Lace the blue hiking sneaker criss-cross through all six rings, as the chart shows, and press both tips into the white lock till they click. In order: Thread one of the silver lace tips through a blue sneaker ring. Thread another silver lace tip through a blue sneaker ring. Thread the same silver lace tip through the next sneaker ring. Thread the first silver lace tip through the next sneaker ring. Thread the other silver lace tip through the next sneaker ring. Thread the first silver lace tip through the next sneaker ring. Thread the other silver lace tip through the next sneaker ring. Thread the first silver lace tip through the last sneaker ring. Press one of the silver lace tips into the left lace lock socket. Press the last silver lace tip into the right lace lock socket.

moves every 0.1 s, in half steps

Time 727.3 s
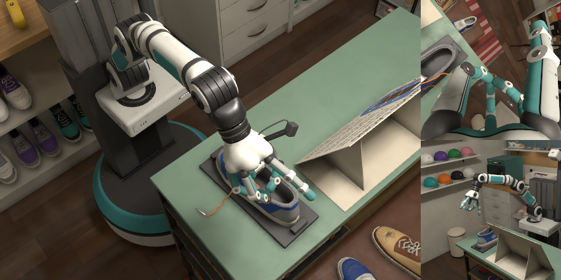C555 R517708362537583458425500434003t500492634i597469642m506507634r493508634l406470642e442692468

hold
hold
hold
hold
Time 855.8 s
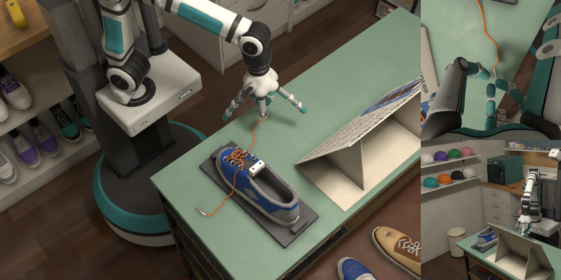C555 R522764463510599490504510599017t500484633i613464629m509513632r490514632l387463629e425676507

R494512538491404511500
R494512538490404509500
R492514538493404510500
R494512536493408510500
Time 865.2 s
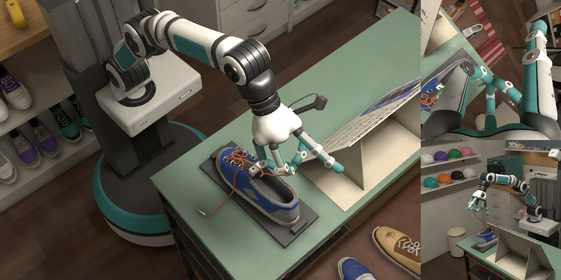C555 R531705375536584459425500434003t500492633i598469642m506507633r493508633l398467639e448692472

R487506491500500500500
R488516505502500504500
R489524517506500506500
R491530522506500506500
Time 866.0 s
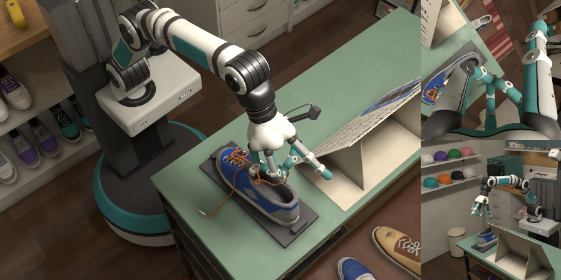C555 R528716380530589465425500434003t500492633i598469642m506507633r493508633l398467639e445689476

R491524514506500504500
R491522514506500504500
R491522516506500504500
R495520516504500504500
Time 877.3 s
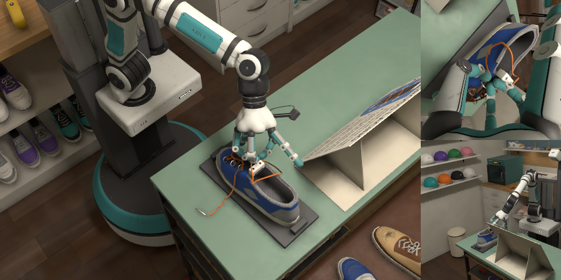C555 R514750409502583444421467449008t500487632i613463629m506509632r493510633l390465632e431678500

hold
Rm504503504
hold
hold
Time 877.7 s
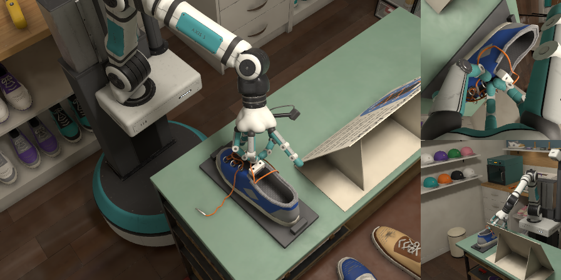C555 R514750409502583444421467449009t500487632i613463629m506510632r493510633l390465632e431678501

hold
hold
Rm505503503r500499499
hold
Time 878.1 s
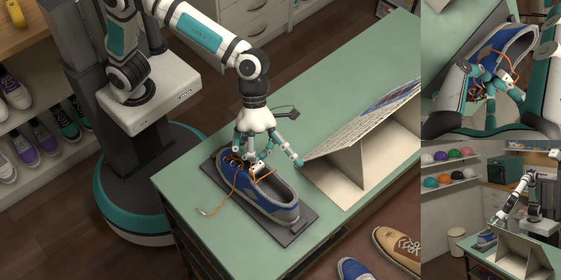C555 R514750409502583444421467449008t500487632i613463629m507510632r493510633l390465632e431678501

Rm505503504
hold
hold
hold
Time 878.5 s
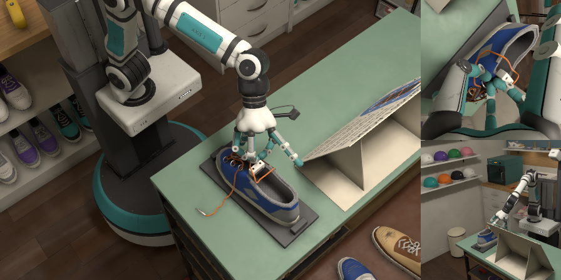C555 R514750409502583444421467449008t500487632i613463629m507510633r493510633l390465632e431678501

Rm505503504
hold
hold
hold
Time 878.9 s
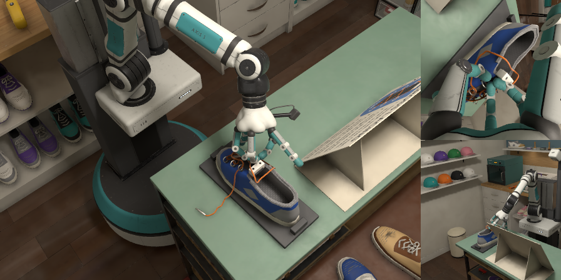C555 R514750409502583444421467449008t500487632i613463629m507510633r493510633l390465632e431678501

hold
R498496498m506503504
R496492500
R494482502504498500500
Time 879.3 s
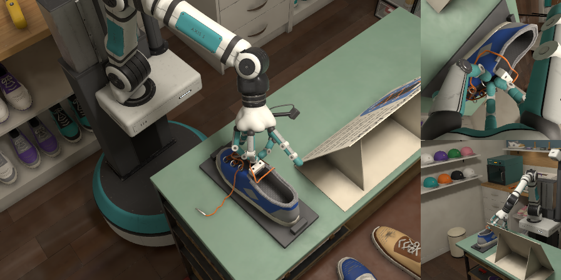C555 R514749409502583444421467448010t500487632i613463629m509511635r493510632l390465632e430678501

R490472503508494498500t500498500m505504502r499501500
R482464497516486495500m503503500r499502500
R474458491524480493500m499500498
R469454488530474490500m496498497
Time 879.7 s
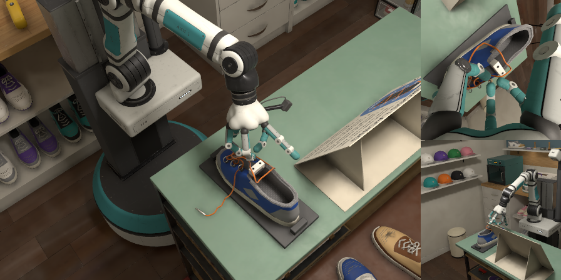C555 R510742409512590457427478435015t500486632i613463629m512513635r492511632l390465632e426677502

R471456485532472490500
R477464487524478491500
R486478491516486493500
R492490496
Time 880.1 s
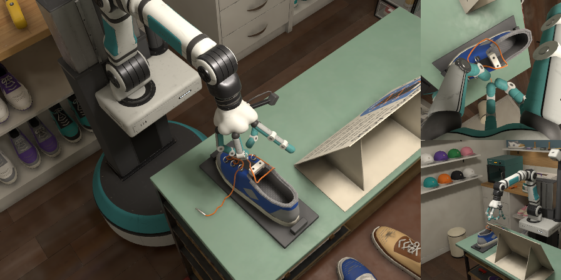C555 R507735407522594474436494423013t500486632i613463629m509512633r492511632l390465632e425677499

R496496498502498500500
hold
hold
R501502510494502504500
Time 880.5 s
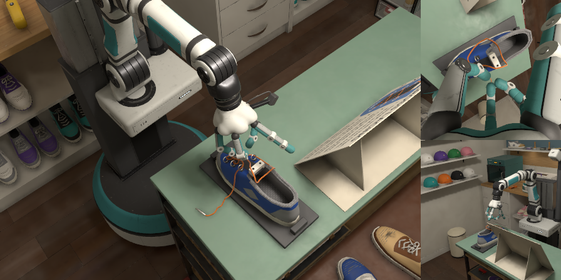C555 R507735407522594474437493423013t500486632i613463629m509512633r492511632l390465632e426677499

R505508518489504511500
R512514529481504517500
R516518537473506521500
R518522543469508528500
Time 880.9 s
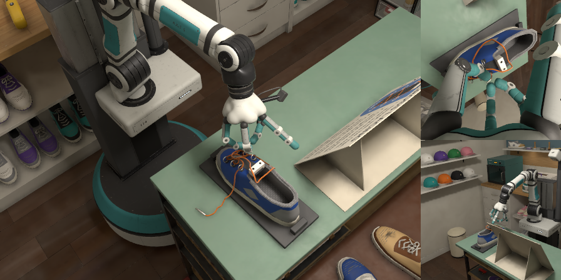C555 R510739413507591458436472429013t500486632i613463629m509512633r492511632l390465632e425677502

R518526541469508530500
R518534531472508532500
R517538521476508531500
R515544511480506531500
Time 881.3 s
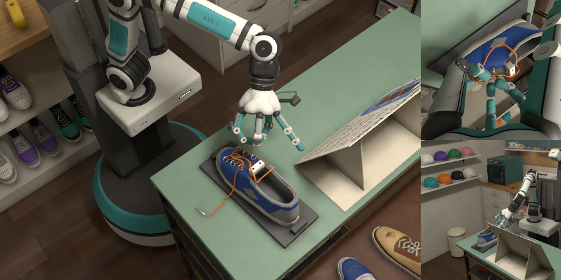C555 R514747419483579441443443441013t500486632i613463629m509512633r492511632l390465632e433678502

R510544501483504529500
R506542498487504525500
R506536496489504521500
R501524490493504512500
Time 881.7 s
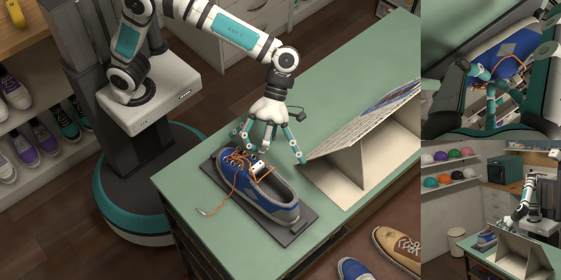C555 R515755418468568435453429449013t500486632i613463629m509512633r492511632l390465632e445682498

R495514488498502506500
R493508488500500502500
R495506488
R495504490
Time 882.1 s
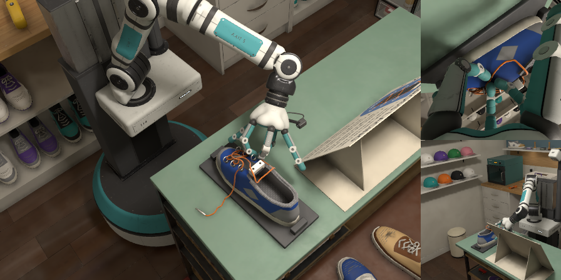C555 R515757415466568434454428449013t500486632i613463629m508511632r492511632l390465632e447683497

R496502492
hold
Rt500502500m500500501r501499501l497499497
Rt500505500m498497501r502497501
Rr502497501
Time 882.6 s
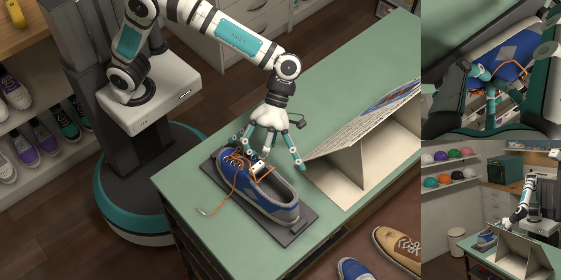C555 R515757415467568434454427449009t500488632i613463629m507510631r493510632l390465632e447683497

Rt500505500m498497501r503497501
Rt500505500m498497501r503497501
Rt500505500m497497500r503497500
Rt500505500m496496501r504496502
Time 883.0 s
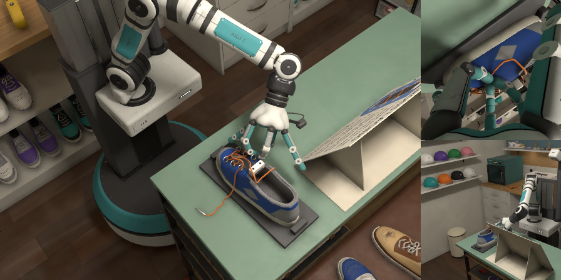C555 R515757415467567434453427449001t500494633i613463629m507507633r493507633l390465632e447683497

Rt500505500m496496502r505496502
Rt500506500m495495502r505496502
Rm494494499r506495499
Rr506495498
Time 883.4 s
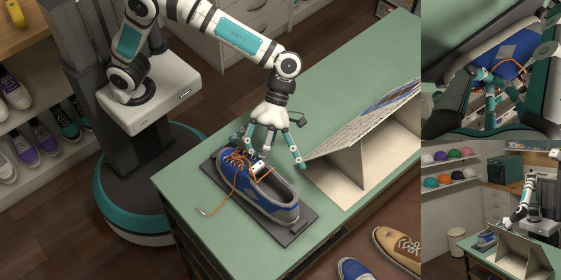C555 R515756416467567434453427449000t500495636i613463629m506505636r494505636l390465632e447683497

Rt500506494m495497496r505497497l498499498
Rt500508492i497501503m493495494r506495495l501500500
Ri493503506l504501503
Ri493503506l506502505
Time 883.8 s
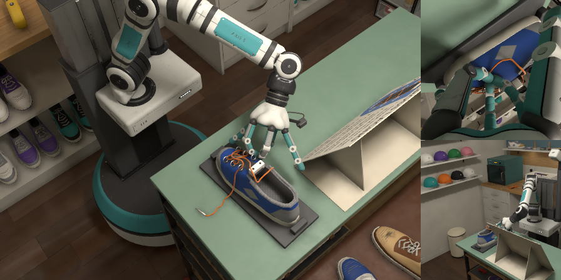C555 R515757416467567434453427449000t500494636i608465633m506504636r494504635l395466636e447683497

Ri494502505l505501504
Ri494502505l503501502
Ri494502504
Ri494502504
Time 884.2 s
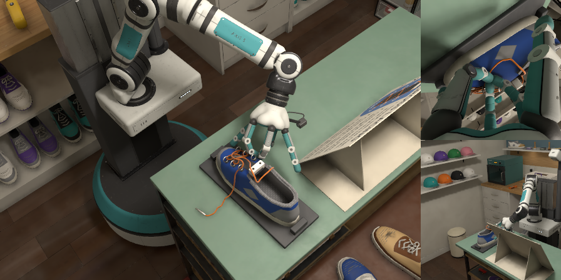C555 R515757416467567434453427449000t500494636i600468640m506504636r494504635l400467640e447683497

Rt500509492m493495494l502501501
R494504496t500512490i495501503m491492492r508493494l503501502
R496500500t500512489i495502503r508492493l504501502
R496494506i495501503l504501502
R499486512i496501502l504501502
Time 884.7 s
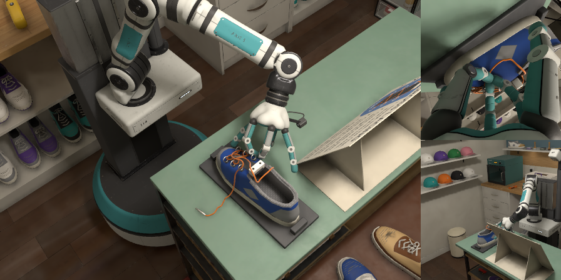C555 R515757416466568434454428449000t500495635i596469642m506504636r494504635l403469642e447683497

R501484514l504501502
R501490510i498501501l504501502
R498494504i497501501l504501502
R498496502t500505495i498501501m494496496r506496497l503501501
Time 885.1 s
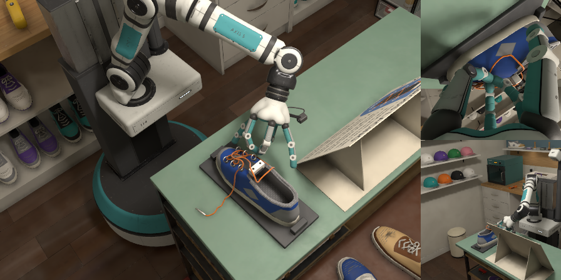C555 R515754418467568434453428449000t500495635i592470644m506504636r494504635l408470644e446683498

Ri504499497l496499497
Rt500503496i507498496m495497497r505497498l493498496
Rt500503496i511496493m496498497r504499498l488496493
Ri512496493l488496493
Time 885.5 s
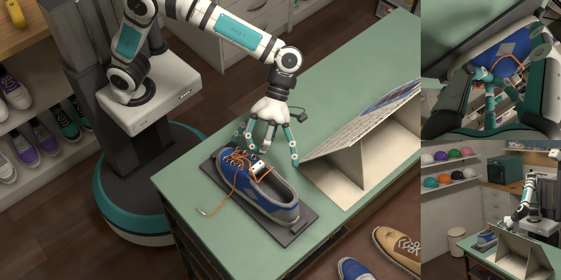C555 R515754418467568434453428449000t500493636i597469641m506504637r494504636l403468641e446683498

Ri510497493r504498497l490497493
Rt500504496
Ri503499497l498499498
hold
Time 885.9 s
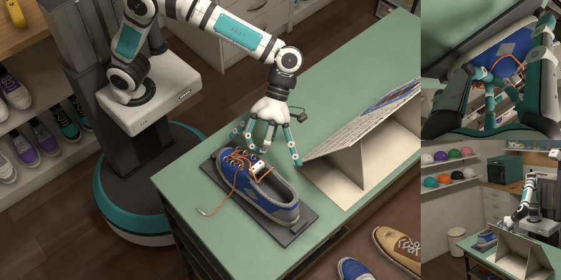C555 R515754418467568434453428449000t500493635i604466637m506504636r494504636l393465634e446683498

Ri505498496l501500501
Rl501501501
Rt500504496i503499497l502501502
hold
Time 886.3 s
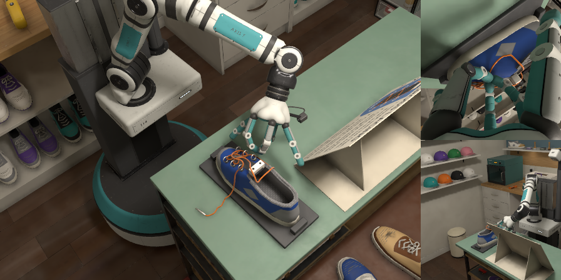C555 R515754418467568434453428449000t500493635i608465634m506504636r494504636l394466635e446683498

Rm496497497r503498497
Ri497501502l501500501
Ri496501503l502500501
Ri496501503l501500501
R498500500i497501503m497498497
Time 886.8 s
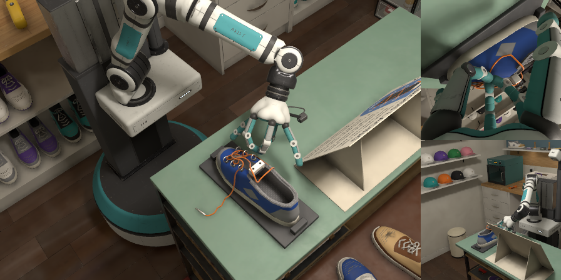C555 R515754418467568434453428449000t500493635i605466636m506504636r494504635l396466637e446683498

Rl501501501
Ri498501501l498500498e504490498
Ri501500499e506480498
R496500500l499500499e508476498
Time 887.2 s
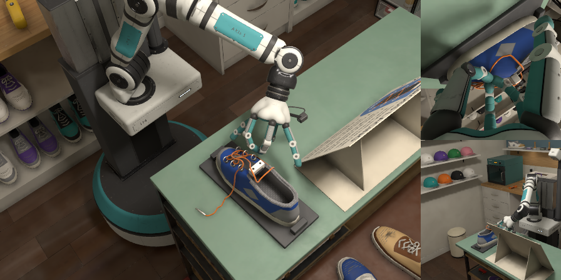C555 R516754418467568434453428449000t500493634i602467638m507504635r494504635l395466636e447681498

Ri499500500l503501502e508476496
Re510472495
Rt500503496e512468495
Re514468495
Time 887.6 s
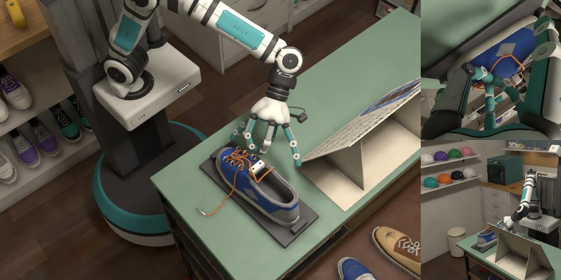C555 R515754418466568434453428449000t500493634i601467638m507504635r494504635l398467638e449674497

Re514468495
Re514468495
Re514468493
Re516468493
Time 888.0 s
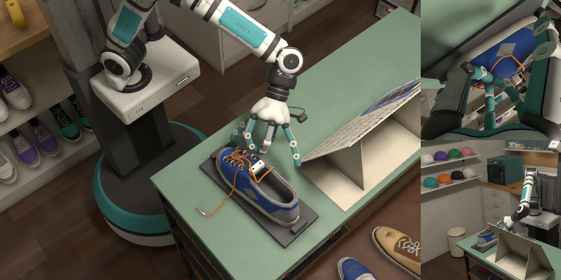C555 R515755418466568434454428449000t500492634i601467638m507504635r494503635l398467638e452667495

Re516468493
Re514472493
Rm497498498r503499498e512476495
R496496500e510480495
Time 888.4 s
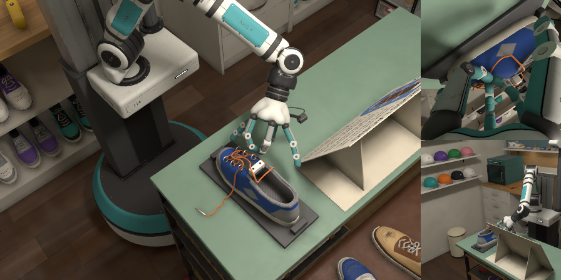C555 R515755418466568434453428449000t500492634i601467638m507504635r494503635l398467638e455661494

Re508484498
R498496500
Re504496498
hold
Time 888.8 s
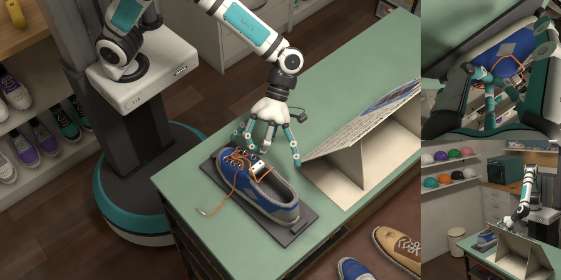C555 R515754418466568434454428449000t500492634i601467638m507504635r494504634l398467638e456659494

hold
Rr502498499
hold
hold
R496498500498496506500t500503497i501500500m498498497r502499498
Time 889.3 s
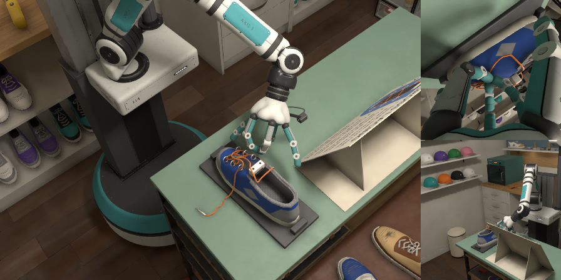C555 R515754418467568435453428449000t500492634i601467638m507504635r493503635l398467638e456658494

R496498500497492516500t500499498i505499497m500501498r500502498l496499497
R494498500496488530500t500494499i508498494m503505498r497506498l491497493
R492500500494484540500t500493499i510497492m504507499r496508499l490496492
R492502498494484540500m504506499
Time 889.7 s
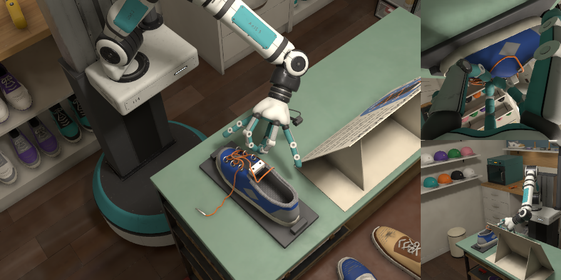C555 R514754418459558429475418448008t500487632i608465633m509507633r491508632l391465632e461661493

R492502496494488534500t500498500m501504500r499504500
R492502494497494522500l499500499
R492506494r501500500
R492506492t500501500m499500500
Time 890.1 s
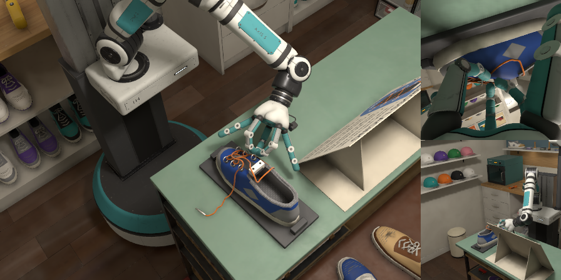C555 R513755417454549426492414449014t500485632i613464629m510511633r490511633l389464631e465664493

R492506494500500500500l498500498
R494504496m499500500r501500500
R496502496l497499497
Rt500501500m499500500r501500500
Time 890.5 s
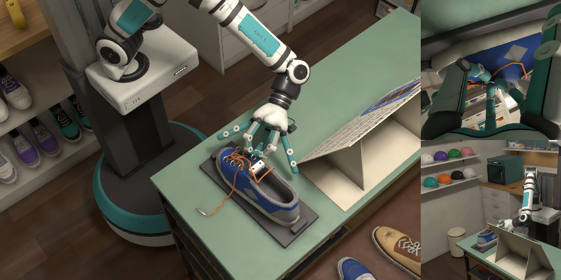C555 R512756416454549426493414449012t500486632i613464629m509511633r491511633l388464630e465664492

hold
Rm499500500l498499498
hold
Rt500500501
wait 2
R496498498
R494500496l501500500
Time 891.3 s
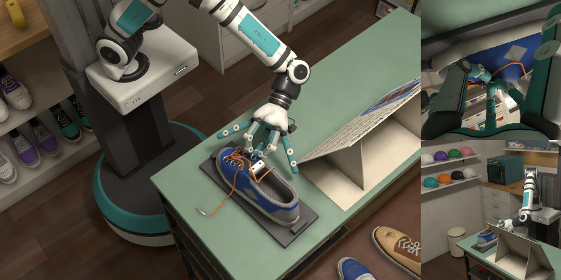C555 R512756416454549426492415449011t500487632i613464629m508511633r492511633l387463629e465664492

hold
Rt500499501
Rt500501501m499499500r501499500
Rt500504500m497496500r503496500
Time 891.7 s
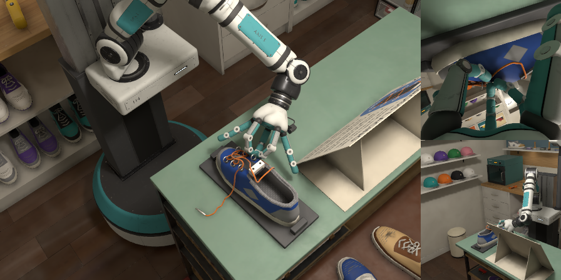C555 R512757416454549426492415449010t500488632i613464629m507510632r492511633l391464633e465664492

hold
Rt500504501m497496500r503496500
Rt500504501m497496501r504496500
Rt500504501m496496502r505495501
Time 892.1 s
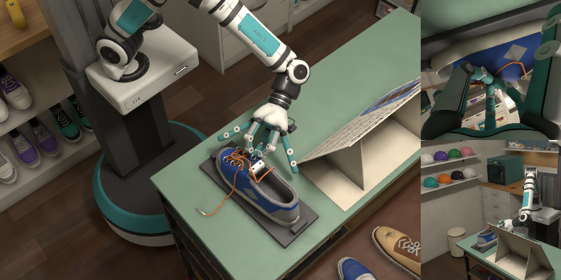C555 R512756416454549426492414449000t500493632i613464629m506506633r493507634l392465633e465664492

Rt500504501m496496502r505495501
Rt500505500m495495501r506494499
R494504494500500500500t500501499m495495499r503499497
R492506494t500503497m497498498r505497497
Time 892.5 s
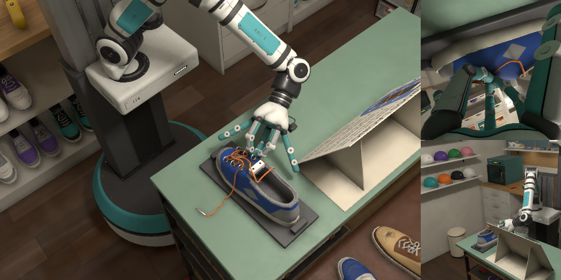C555 R513756416455548425492414449000t500493635i613464629m505504636r494505636l392465633e465664492

Rt500506495i498500501m496496496r507495495l497499497
Rt500507494i495501505m495495495r507494495l501501501
Ri494502505m495495496l504502503
Ri494502505l505502504
